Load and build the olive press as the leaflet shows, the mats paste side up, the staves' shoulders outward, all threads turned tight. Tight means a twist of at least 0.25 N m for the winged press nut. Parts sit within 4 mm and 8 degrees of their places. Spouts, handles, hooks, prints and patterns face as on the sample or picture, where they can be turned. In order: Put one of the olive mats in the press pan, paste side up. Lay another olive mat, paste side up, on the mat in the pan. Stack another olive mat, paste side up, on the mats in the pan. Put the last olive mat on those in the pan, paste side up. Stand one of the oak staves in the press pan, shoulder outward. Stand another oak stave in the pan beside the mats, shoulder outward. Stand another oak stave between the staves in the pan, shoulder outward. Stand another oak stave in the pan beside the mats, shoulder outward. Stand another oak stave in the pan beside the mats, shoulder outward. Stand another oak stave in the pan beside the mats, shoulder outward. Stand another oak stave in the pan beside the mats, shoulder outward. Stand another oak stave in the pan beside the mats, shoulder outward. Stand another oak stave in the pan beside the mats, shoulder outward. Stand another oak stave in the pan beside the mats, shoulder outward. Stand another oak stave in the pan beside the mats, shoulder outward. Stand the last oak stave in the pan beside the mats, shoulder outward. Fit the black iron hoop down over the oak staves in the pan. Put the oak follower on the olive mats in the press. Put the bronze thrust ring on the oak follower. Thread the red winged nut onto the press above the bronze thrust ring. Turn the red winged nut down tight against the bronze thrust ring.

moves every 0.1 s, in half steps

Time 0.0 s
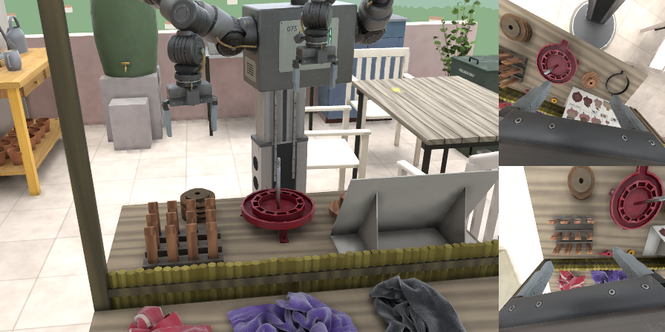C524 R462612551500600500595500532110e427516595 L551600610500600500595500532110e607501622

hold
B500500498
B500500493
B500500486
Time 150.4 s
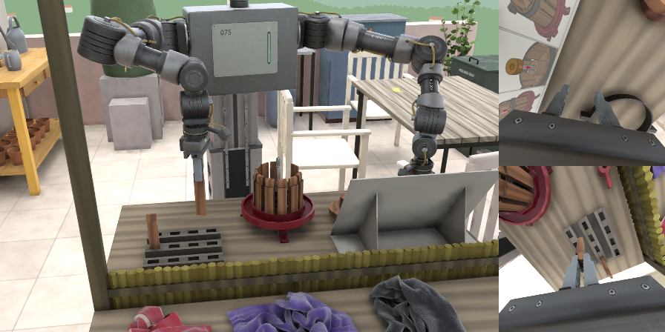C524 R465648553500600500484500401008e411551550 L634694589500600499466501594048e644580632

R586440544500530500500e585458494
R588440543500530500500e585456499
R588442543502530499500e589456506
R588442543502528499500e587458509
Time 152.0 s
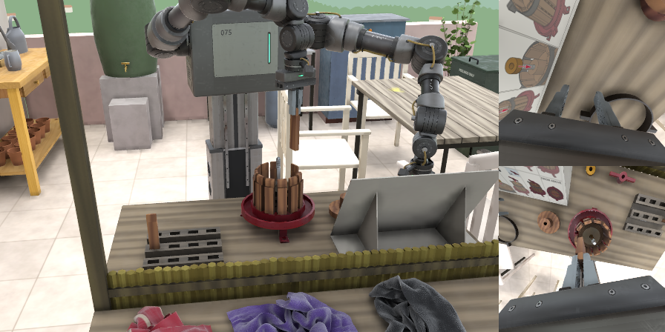C524 R535614587500600500412500452008e477523569 L634694589500600499466501594048e644580632

R530590515500538500500
R519604509500536500500
R512612505500534500500
R506612503499532498500
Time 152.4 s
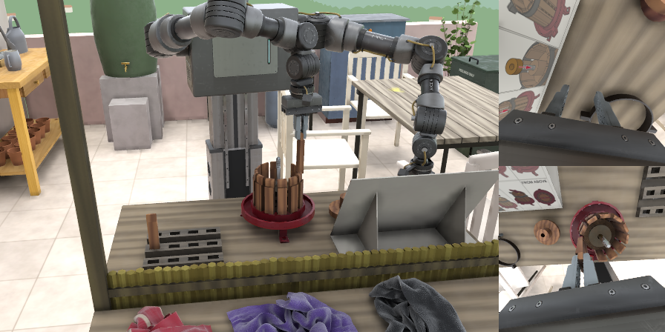C524 R539635589499600500403499475008e486539568 L634694589500600499466501594048e644580632

R501606502499528498500
R498598501499524498500
R497574499500514500500
R498550501
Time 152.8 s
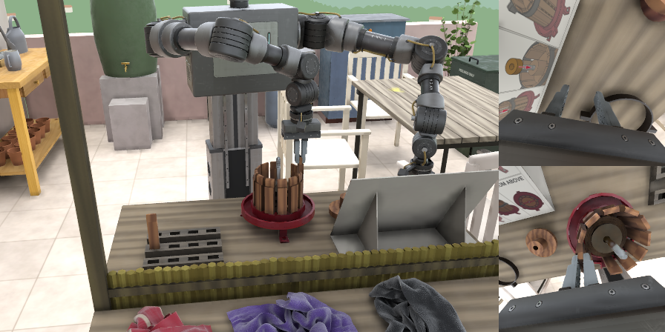C524 R539652589500600500401500489008e490555567 L634694589500600499466501594048e644580632

R500524500
hold
hold
hold
R499506498
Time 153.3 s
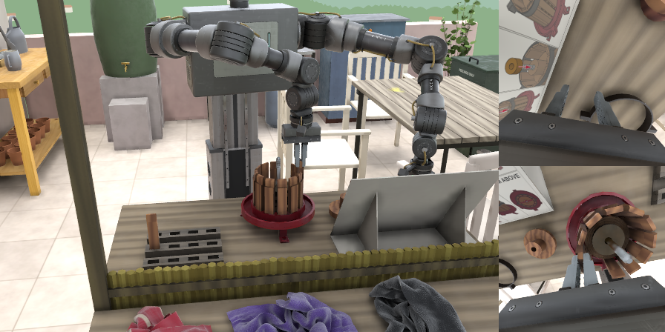C524 R539654589500600500401500489008e490557567 L634694589500600499466501594048e644580632

R500514500502500499500e499504498
R500522500
R500526500
R500530500
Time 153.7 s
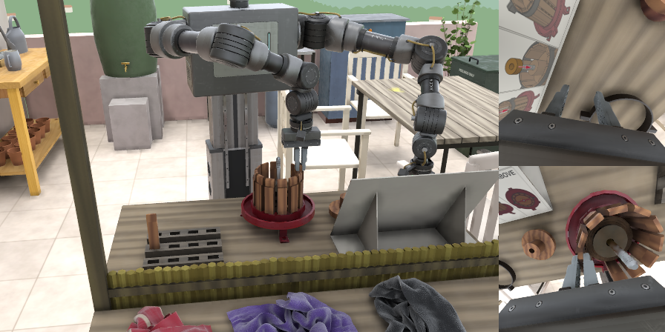C524 R540658589500600501401500489008e490559567 L634694589500600499466500594048e644580632

R500530500500500500516
R500518500
R500506500
hold
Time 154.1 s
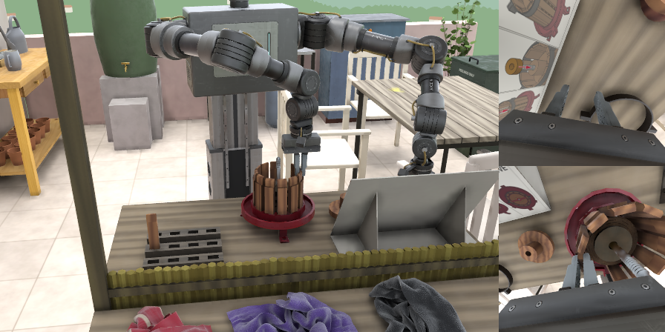C524 R540662589500600501401500489008e491562567 L634694589500600499466501594048e644580632

R498500501
hold
hold
hold
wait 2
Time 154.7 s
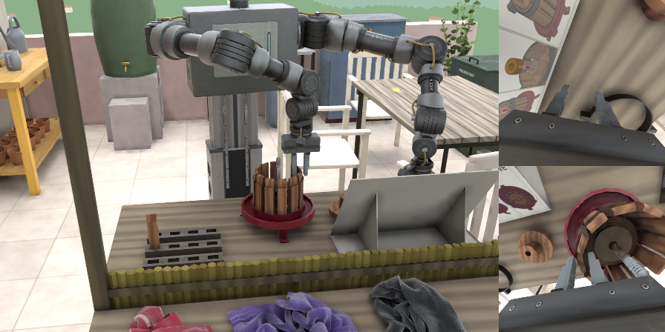C524 R539663589500600501401500489024e491562567 L634694589500600499466501594048e644580632

R500484500
R500464500500498500500
R495436499499488498500
R488416495500476500500
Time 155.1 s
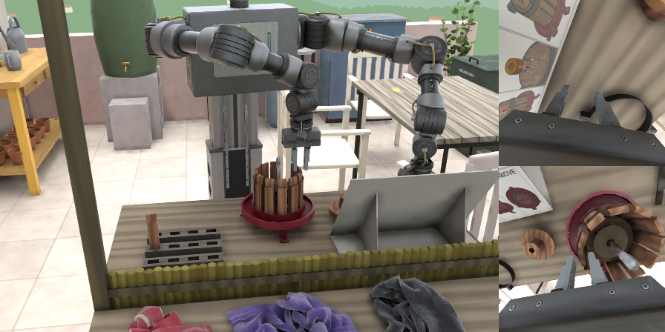C524 R539656589501600500401501486024e490557566 L634694589500600499466500594048e644580632

R472414488500468500500
R458426483500464500500
R438450474500462500500
R422470467500460500500e431458469
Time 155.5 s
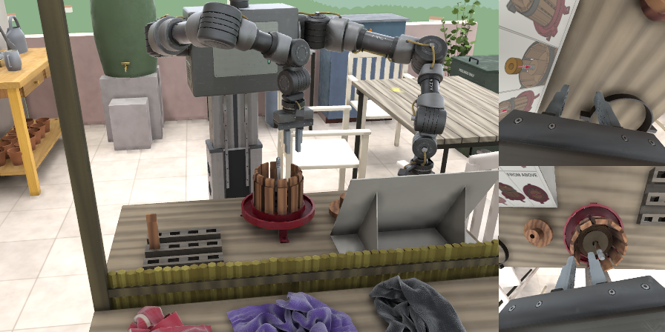C524 R532641585501600500407501462024e481544563 L634694589500600499466501594048e644580632

R408492459501460502500e421472465
R400506456501462502500e412486461
R395516455500464500500e409498463
R397520454500466500500
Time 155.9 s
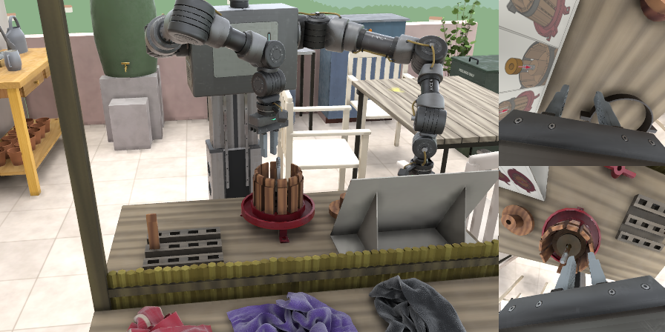C524 R515641578500600500419501441024e463541555 L634694589500600499466500594048e644580632

R398520456500466500500
R398520456500466500500
R395520455500466500500
R395522455500466500500e401506489
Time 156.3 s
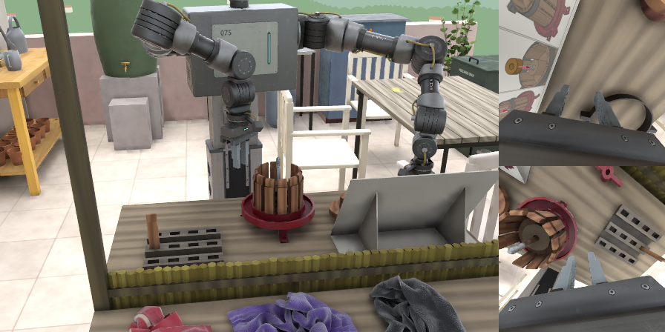C524 R491645568501600500438501422024e442542550 L634694589500600499466501594048e644580632

R396522457498466501500e401506493
R398520456498466501500e397508498
R398522456500466500500e391518504
R399522455500466500500e382534509
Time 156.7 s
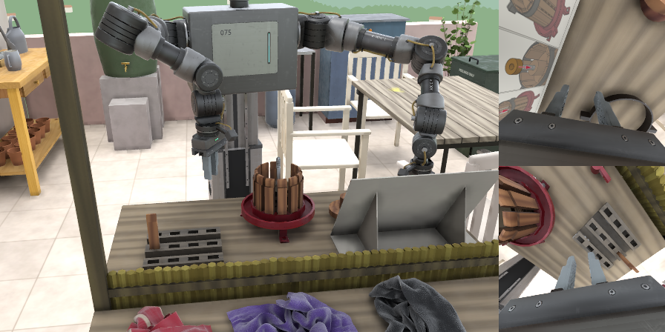C524 R470650559501600500458500409024e421544549 L634694589500600499466500594048e644580632

R398524456500464500500e384540515
R398526456498464501500e388546522
R398530456498462501500e398540527
R400534456500462500500e405546532
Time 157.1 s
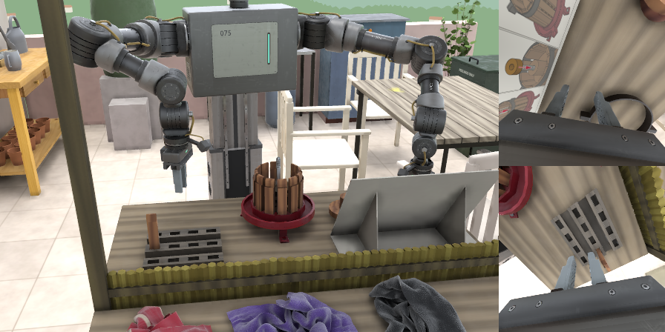C524 R452654551500600500479500402024e398553553 L634694589500600499466501594048e644580632

R406540458500460500500e417544532
R413548463500462500500e434542530
R440556473498470501500
R468560484498480501500e485546506
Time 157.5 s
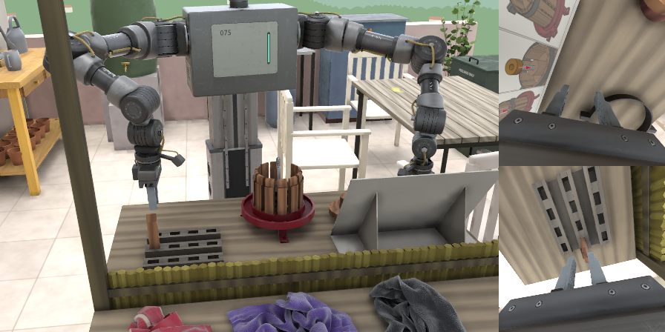C524 R434663543500600501505501400024e384561559 L634694589500600499466501594048e644580632

R490552494498488501500e495550503 Le500500500
R499540498
R500522500
hold
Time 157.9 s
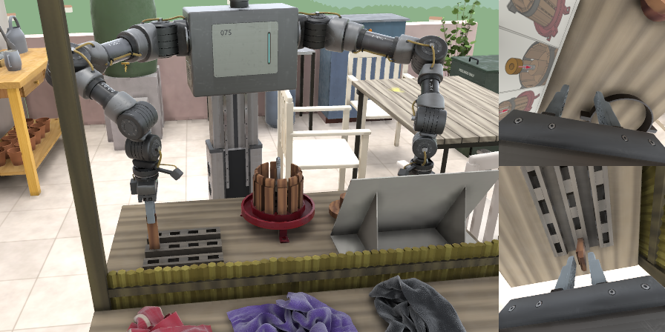C524 R431673542500600500512500401024e384569559 L634694589500600500466500594048e644580632

hold
hold
hold
hold
R502500499
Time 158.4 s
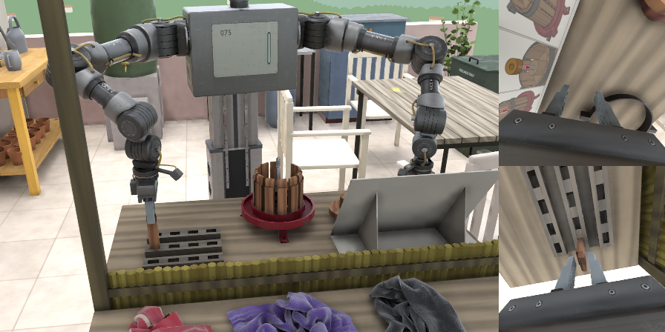C524 R431673542500600500512500401024e384569559 L634694589500600499466500594048e644580632

R503500498500502500476
hold
hold
hold
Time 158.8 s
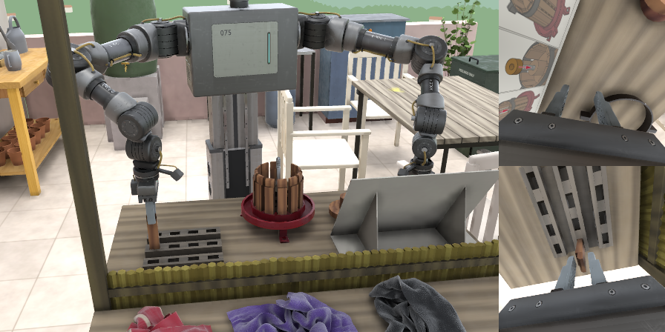C524 R431673541500600500511500401024e384569559 L634694589500600499466501594048e644580632

hold
hold
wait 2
R500498500
R500482500
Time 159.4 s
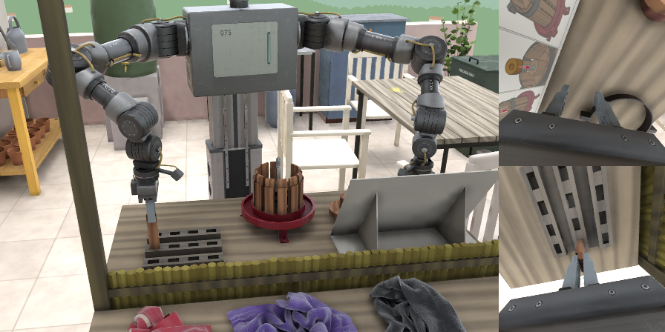C524 R432673542500600500511500401008e384569559 L634694589500600499466501594048e644580632

R501462502
R505430504500504500500
R512404509500506500500
R533396520501510502500
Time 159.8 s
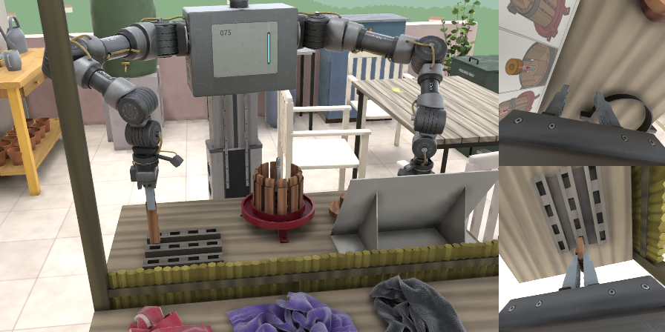C524 R433661542500600499509499400008e382562560 L634694589500600500466500594048e644580632

R554406533503512501500
R577428548503512501500e551450477
R589446557501510502500
R595458560500510500500
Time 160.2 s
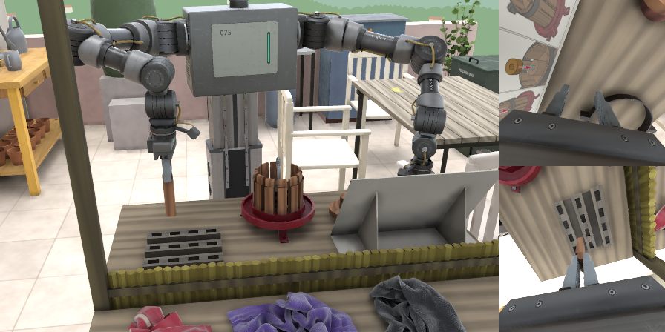C524 R446645551500600500501500400008e392552556 L634694589500600499466501594048e644580632

R596460562500510500500e596466469
R596460562502510499500e607444477
R596460562502510499500e614440484
R595460560502510499500e611452491
